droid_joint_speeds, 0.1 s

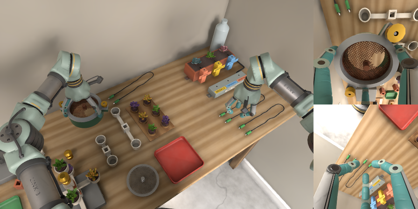R joints 95 26 -88 67 -127 117 137, 616 -193 192, 0 0 -100, 72 69 0, 34, tips 0 -25 147, 21 12 146, -21 12 146. L joints 91 48 -86 63 -130 115 -137, 590 427 154, 0 0 -100, -40 -92 0, 137, tips 0 78 147, 65 -39 147, -65 -39 148. Torso joints 366. Base. Camera 64 106 918, 60 3 -80, 9 -100 3

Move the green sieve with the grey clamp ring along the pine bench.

[0.00, 0.00, 0.00, 0.01, 0.00, 0.00, 0.00, 0.76, 0.000, 0.000, 0.000, 0.000, 0.000, 0.000, 0.000, 0.000, 0.000, -0.08, -0.01, 0.12, 0.76, 0.02, 0.05, 0.69, 0.14, 0.000, 0.000, 0.000, 0.000, 0.000, 0.000, 0.000, 0.000, 0.000, 0.000, 0.000, 0.000, 0.00]
